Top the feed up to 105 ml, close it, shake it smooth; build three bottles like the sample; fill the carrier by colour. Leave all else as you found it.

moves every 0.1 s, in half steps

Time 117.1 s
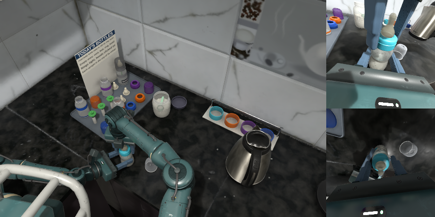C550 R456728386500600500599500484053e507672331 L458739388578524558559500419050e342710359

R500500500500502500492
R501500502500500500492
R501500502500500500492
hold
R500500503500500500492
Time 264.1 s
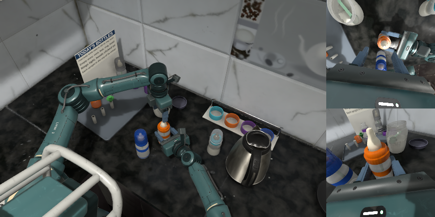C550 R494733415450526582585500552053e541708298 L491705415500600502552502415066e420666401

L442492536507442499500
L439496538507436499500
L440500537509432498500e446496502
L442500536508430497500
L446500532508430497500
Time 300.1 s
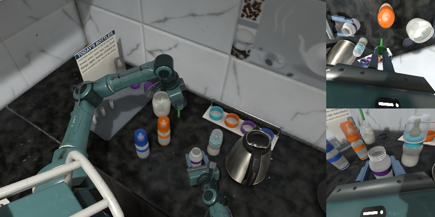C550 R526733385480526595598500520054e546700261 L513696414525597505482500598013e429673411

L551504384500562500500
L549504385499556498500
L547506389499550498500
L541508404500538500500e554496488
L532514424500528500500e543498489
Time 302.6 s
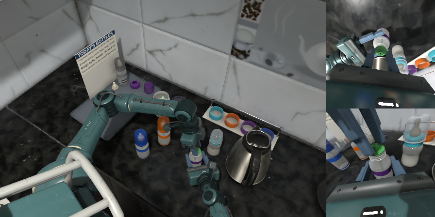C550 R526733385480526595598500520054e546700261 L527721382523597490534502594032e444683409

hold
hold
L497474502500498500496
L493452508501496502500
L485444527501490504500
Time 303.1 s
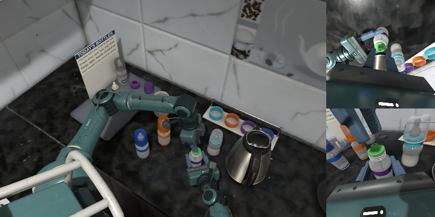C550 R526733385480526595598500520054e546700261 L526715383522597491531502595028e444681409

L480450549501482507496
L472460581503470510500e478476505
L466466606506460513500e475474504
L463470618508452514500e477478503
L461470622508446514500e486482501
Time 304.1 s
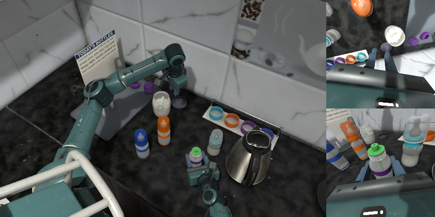C550 R526733385480526595598500520054e546700261 L505697441498598518442484580024e439670409

L431500610524432504500
L422512602527432502500
L418522593530432499500
L410534583530434496500e452514507
L406542574532436495500e440516504
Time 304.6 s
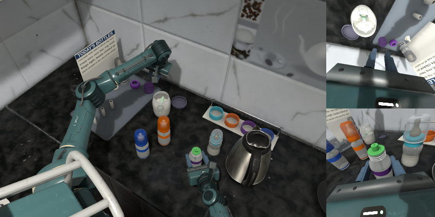C550 R526733385480526595598500520054e546700261 L482703466481591536408471525024e431672411

L402548567535440493500
L397556561535442490500
L395560557534444488500
L397558553536448487500
L398558552534454488500
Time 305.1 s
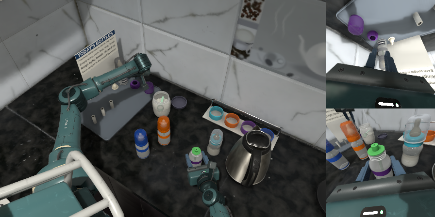C550 R526733385480526595598500520054e546700261 L455718482467579551407482467024e413679410

L398558552531458488500
L406554549527466489500
L418546542523474490500
L440536530517484492500
L458524521511490494500
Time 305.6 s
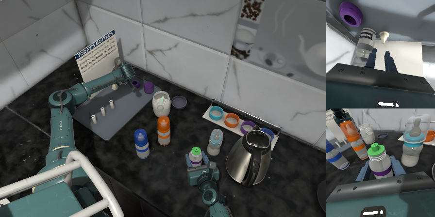C550 R526733385480526595598500520054e546700261 L433730492460571558418499443024e403682408

L477512510
L492504503
hold
hold
hold
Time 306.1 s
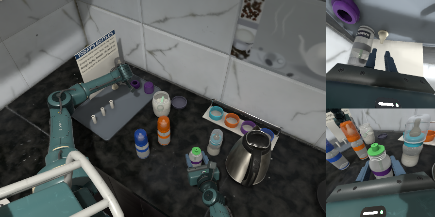C550 R526733385480526595598500520054e546700261 L431731493459571558418500442024e402682408

L495522509
L489544519
L488552520
L490544516
L493524508
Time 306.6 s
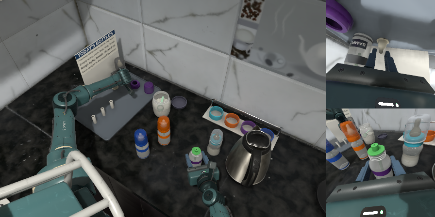C550 R526733385480526595598500520054e546700261 L428742497459571558418500442024e405684409

hold
hold
L500500500500500500497
hold
hold
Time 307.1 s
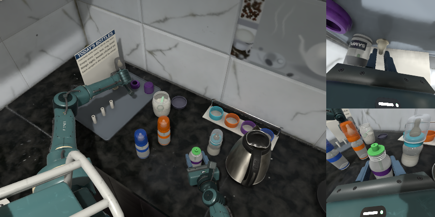C550 R526733385480526595598500520054e546700261 L428742497459571558418500442021e405684409

L500500500500500500497
hold
L500500500500500500497
hold
L500500500500500500497
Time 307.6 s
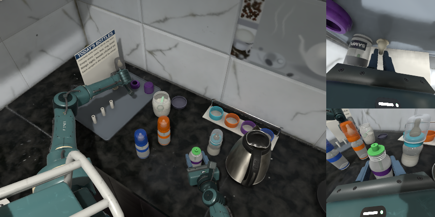C550 R526733385480526595598500520054e546700261 L428742497459571558418500442014e405684409

hold
L500502500500500500497
hold
hold
hold
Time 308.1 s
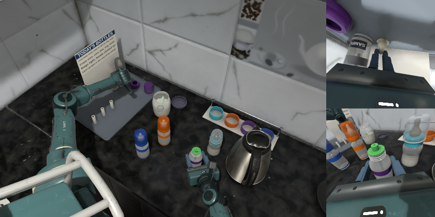C550 R526733385480526595598500520054e546700261 L428741497459571558418500442012e405684409

hold
L502476499
L505450493500504500500
L516438472500510500497
L526438446500514500500
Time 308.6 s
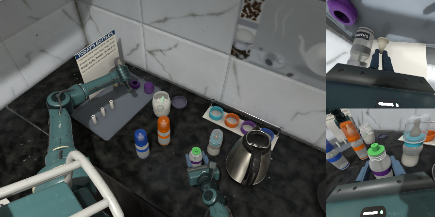C550 R526733385480526595598500520054e546700261 L431731493462571560416500446010e401682408

L540438422500520500500
L549438408501524502500
L556438400501528502500
L556438397500532500500
L556438397500534500500e469500486
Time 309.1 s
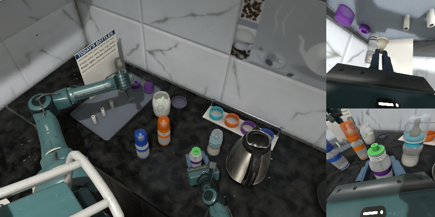C550 R526733385480526595598500520054e546700261 L445715468479570568405500470010e388679402

L556440397498536501500e480504490
L558440396498538501500e488502494
L558440396500538500500e496500501
L562442395500540500500e509498505
L567446394498542501500e521498511
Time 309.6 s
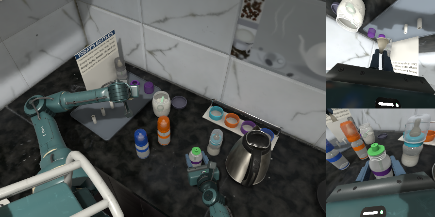C550 R526733385480526595598500520054e546700261 L461699440504570571400500505009e386680401

L572454395498542501500
L579462397499542498500
L588476398499542498500
L596488399498540501500
L602502404498540501500e589478526
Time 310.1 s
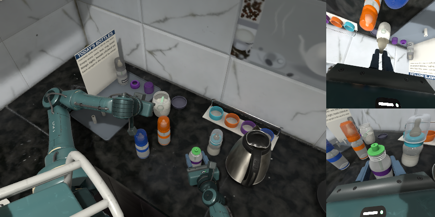C550 R526733385480526595598500520054e546700261 L484692413529571564409500542009e401677408

L606514411500538500500
L606524419500536500500
L609536425498534501500
L609538429499532498500
L608540430499528498500
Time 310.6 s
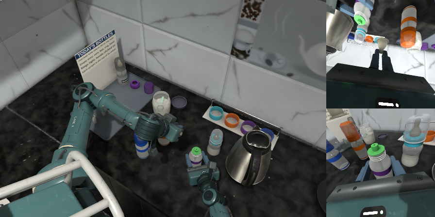C550 R526733385480526595598500520054e546700261 L513700392548571552426500568009e428675411

L597540439499522498500e591504489
L580538450500518500500
L549540469500512500500
L523542487499508498500
L506528498
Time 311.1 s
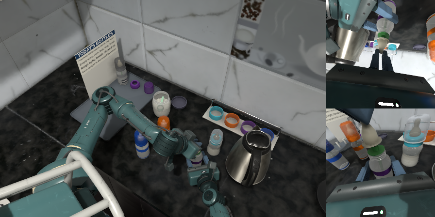C550 R526733385480526595598500520054e546699261 L527710383554571546435500576009e444678409

hold
hold
hold
hold
L501506502503500500500
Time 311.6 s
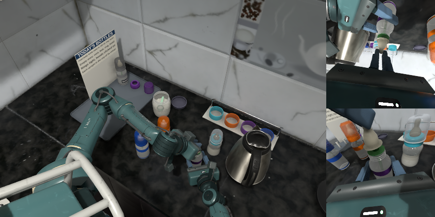C550 R526733385480526595598500520054e546700261 L527711383554571546435500576009e443679409

L503510500
L503514500
L502514499500500500520
L500508500
hold
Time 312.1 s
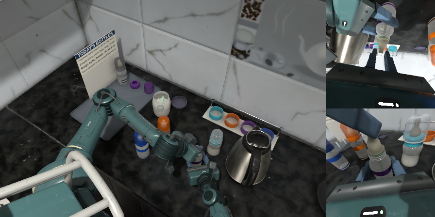C550 R526733385480526595598500520054e546700261 L528714383554570546435499576026e444680409

hold
hold
hold
L492478493
L484456490500500500536
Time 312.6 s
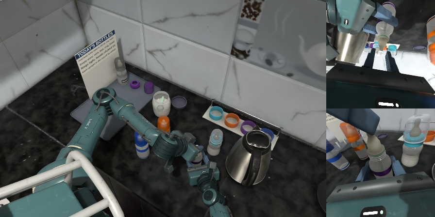C550 R526733385480526595598500520054e546700261 L527710382554570546435499576029e444679409

L480446490498498501500
L476450501498496501500
L469466525497494502500
L461484554496490501500e437490511
L449496584494486502500
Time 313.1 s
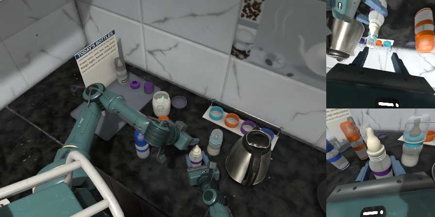C550 R526733385480526595598500520054e546700261 L518701389550572547431501572065e437675410

L440500601492484503500
L438504605490480503500
L440504601490478503500
L443504599490478503500
L442504601491476505500
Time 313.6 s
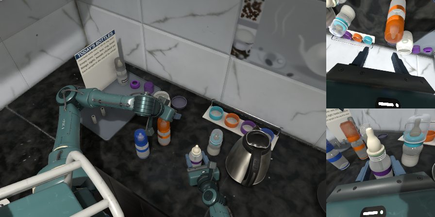C550 R526733385480526595598500520054e546700261 L502702416539578549419505558065e412678410

L436504606491472505500
L434504610491470505500
L433504612491468505500
L434502613492468503500
L431502613492468503500
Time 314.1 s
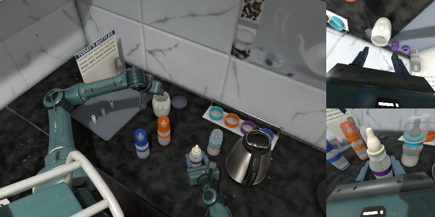C550 R526733385480526595598500520054e546700261 L484703446522584550405505532065e401679408

L431504613494468502500
L434510613495468504500
L436518612497468505500
L440534608498470504500e518498504
L447550603500472503500e522500505
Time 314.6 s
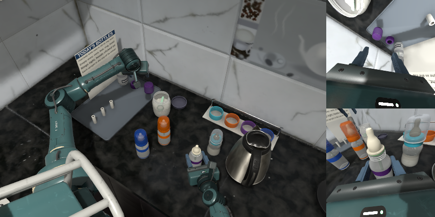C550 R526733385480526595598500520054e546699261 L466709476504587550400503503065e402679408

L453570596500474503500e529504508
L462586584500476503500e536512510
L472594568500480503500e539516510
L482592552501484502500e540516509
L492576535501488502500
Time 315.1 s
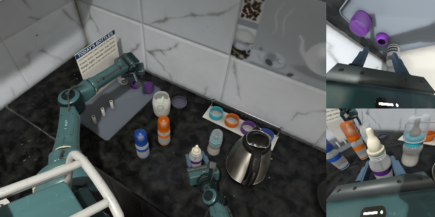C550 R526733385480526595598500520054e546700261 L457731495492587549401500484065e411682410

L498554520501492502500
L502528509
hold
hold
hold
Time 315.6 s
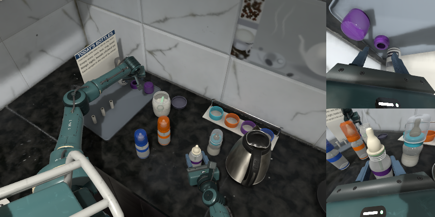C550 R526733385480526595598500520054e546700261 L456737496491587549402500482065e415683411

hold
L499524506
L499546511
L498552514
L499544511
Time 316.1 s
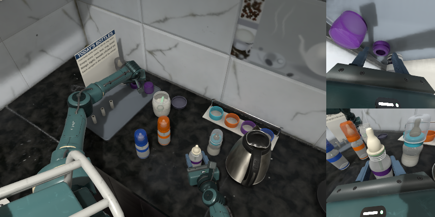C550 R526733385480526595598500520054e546700261 L456745499491587549402500482065e418686411

L499526506
L500508503
hold
L500500500500500500492
hold
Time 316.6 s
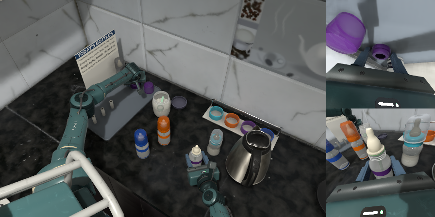C550 R526733385480526595598500520054e546700261 L456747499491587549402500482058e420687411

L500500500500500500492
hold
L500500500500500500492
hold
hold
